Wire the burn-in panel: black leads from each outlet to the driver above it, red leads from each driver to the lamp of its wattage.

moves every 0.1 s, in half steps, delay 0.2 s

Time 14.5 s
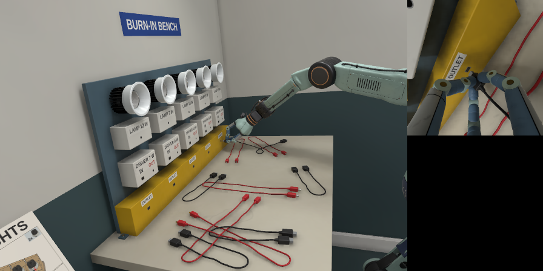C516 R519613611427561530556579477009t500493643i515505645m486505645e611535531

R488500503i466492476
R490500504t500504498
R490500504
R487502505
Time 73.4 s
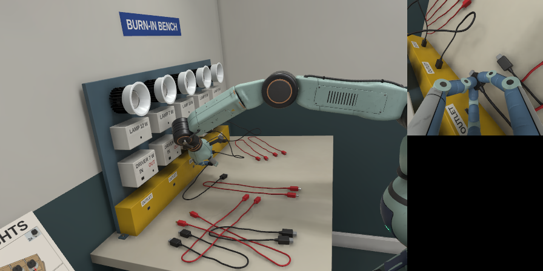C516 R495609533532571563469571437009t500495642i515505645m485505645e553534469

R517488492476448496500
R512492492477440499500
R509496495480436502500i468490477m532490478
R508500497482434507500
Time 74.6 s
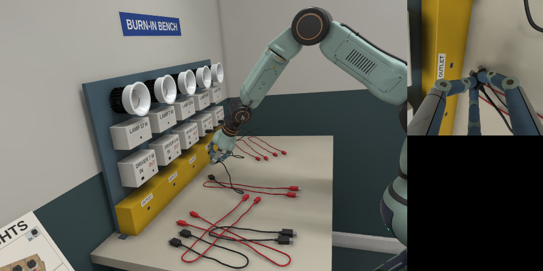C516 R498607528452581534560559445009t500495643i515505645m486506645e580494475

R476516516518470525500i466491476
R471516516514480519500m533490477
R472512514509490510500t500505498
R480508511504496506500i467491476
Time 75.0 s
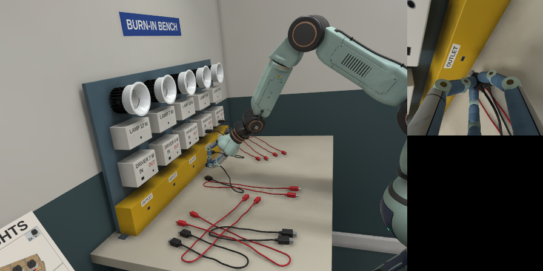C516 R494610530428565524560576474009t500494643i515505645m486506645e579499483

R489504506m532491477
Ri466491476
Rt500504498
Rm533490476
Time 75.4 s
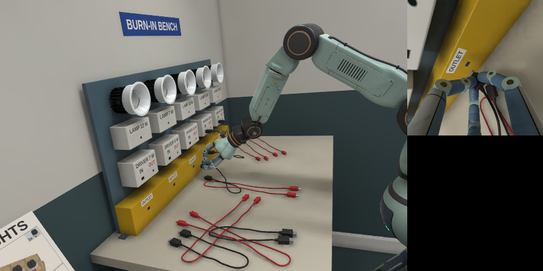C516 R489612532423560522557580480009t500494643i515505645m486506645e577504486

Ri466492476
R493502501500502500500t500503499m533491477
R486502503500504500500
R482504506502504501500
R484504506502504501500
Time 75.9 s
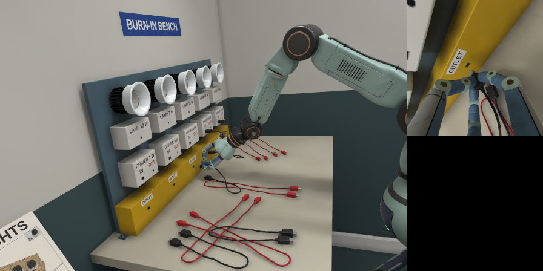C516 R488612533424560523557580479009t500494643i515505645m486506645e577504486

R485502505i466492475
R487500505
R490500504
R490500504m533491476
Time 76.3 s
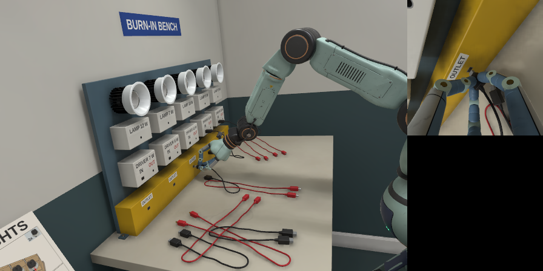C516 R485613534424560525556580479009t500494643i515505645m486506645e575507485

R490500504
R490500504i465493475
R487500505t500502499
R484502506
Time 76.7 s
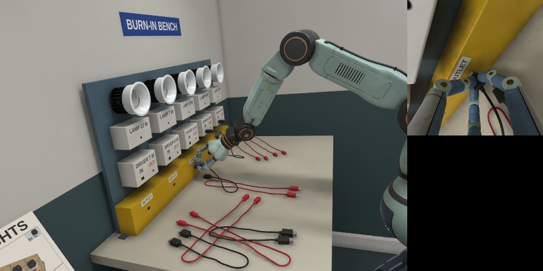C516 R483613535424560526556580479009t500494643i515505645m486506645e574508486

R482504507m533491476
R482504507
R482504507t500513491i473486481m527486482
hold
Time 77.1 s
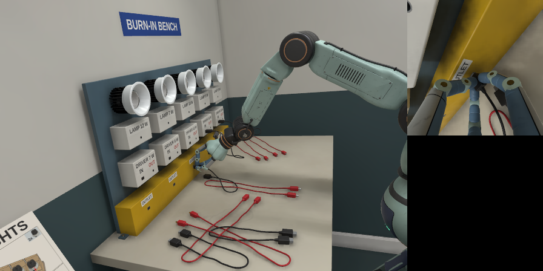C516 R481613535424560526556580479009t500495642i515507645m485507644e573509486

hold
Ri472487481
R490504502
R497502501
R503502497t500509495i478490487m522490488
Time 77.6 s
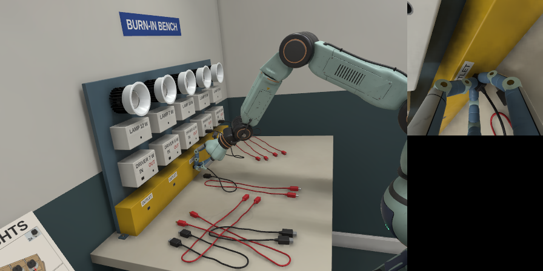C516 R480613536424560526556580479008t500496641i515506645m485506644e573509486

Rt500503498i492496496m508497496
R501500498t500499500i500501500m499501500
Rt500497500i502502500m498502500
hold
